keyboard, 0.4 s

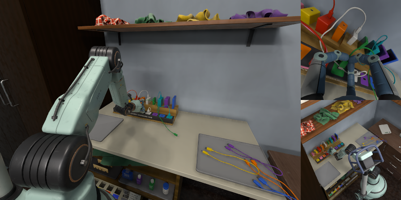R -61 449 945, 42 31 86, 91 -15 -39, 4, tips 0 -14 133, 0 2 133, -12 7 132. Base. Camera 551, 0 40 92, 100 0 0

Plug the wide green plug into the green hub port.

> a3 f5 s4 x3
